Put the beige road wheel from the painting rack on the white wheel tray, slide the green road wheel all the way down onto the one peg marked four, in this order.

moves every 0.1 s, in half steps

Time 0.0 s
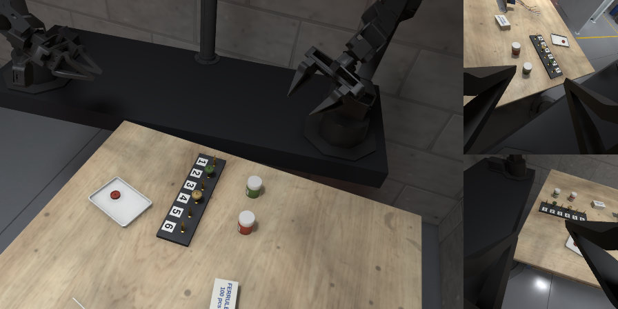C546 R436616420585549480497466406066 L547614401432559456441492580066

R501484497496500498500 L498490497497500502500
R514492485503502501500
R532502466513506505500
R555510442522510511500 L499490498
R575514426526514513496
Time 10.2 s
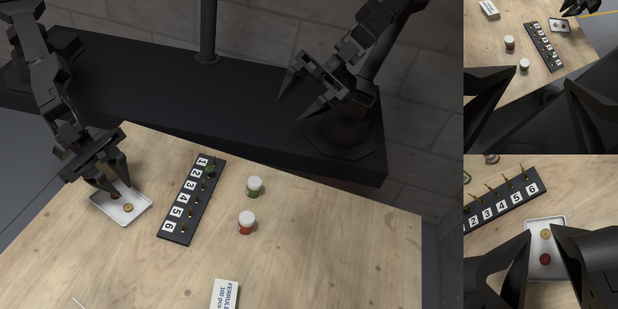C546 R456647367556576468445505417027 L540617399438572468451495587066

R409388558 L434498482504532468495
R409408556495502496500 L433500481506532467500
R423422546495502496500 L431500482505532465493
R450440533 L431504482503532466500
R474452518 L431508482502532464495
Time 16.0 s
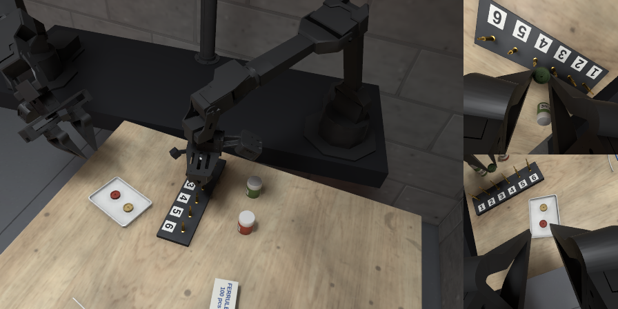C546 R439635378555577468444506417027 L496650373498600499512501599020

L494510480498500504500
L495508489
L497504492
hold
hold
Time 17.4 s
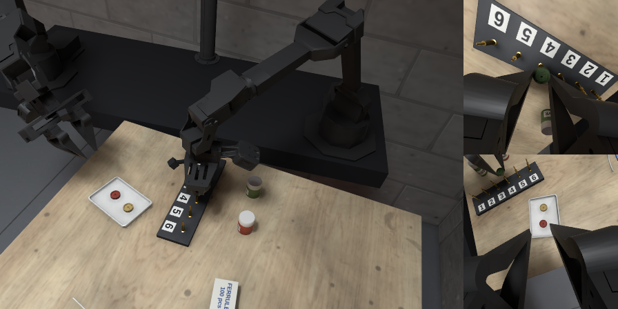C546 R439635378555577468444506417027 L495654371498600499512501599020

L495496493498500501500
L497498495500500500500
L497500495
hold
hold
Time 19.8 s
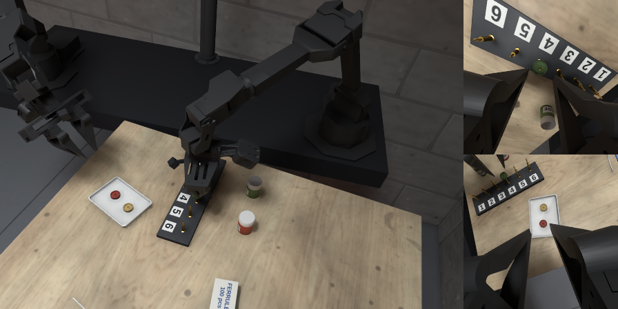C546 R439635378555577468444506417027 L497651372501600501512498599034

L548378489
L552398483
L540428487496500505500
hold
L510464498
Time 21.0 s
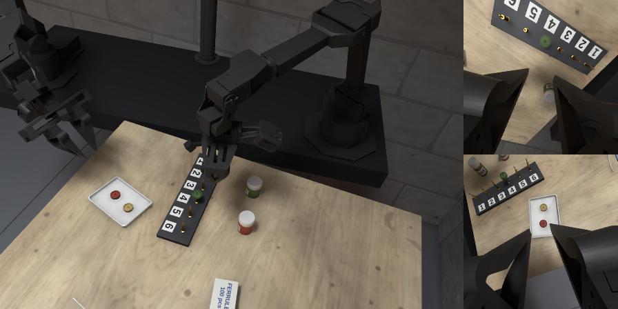C546 R439635378555577468444506417027 L504639370501600501512499599034

done
